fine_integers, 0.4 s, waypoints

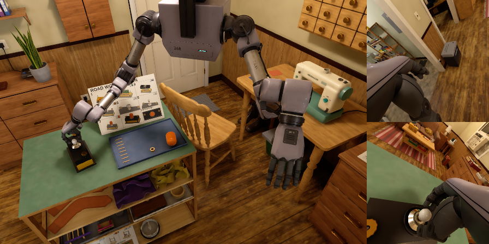R 418 -579 127, -1 0 -100, 43 -90 0, 38, tips 15 20 124, 23 73 125, 5 73 125, -11 41 63, -27 38 58. L 592 425 470, 0 0 -100, -100 0 0, 96, tips 15 12 123, 26 -105 124, 5 -106 125, -16 -106 122, -40 -102 103. Base. Camera 1105 357 1050, -71 -29 -65, -34 94 -5
41795,-57875,12654,30634,6961,-203,3799,1476,1982,12445,2282,7284,12508,500,7279,12501,-1144,4099,6341,-2712,3782,5779,59199,42481,47006,22202,-22208,6,9600,1502,1200,12308,2592,-10545,12443,500,-10621,12529,-1612,-10634,12168,-3973,-10203,10318,0,0,0

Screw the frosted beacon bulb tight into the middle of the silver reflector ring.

41783,-57826,12710,25012,19032,42,3347,1476,2301,12444,2282,7192,12508,500,7182,12501,-1140,3983,6583,-2712,3782,5979,59217,42448,47003,22214,-22213,12,9600,1500,1196,12309,2592,-10542,12444,500,-10618,12530,-1612,-10634,12168,-3972,-10202,10319,20,-4,-1
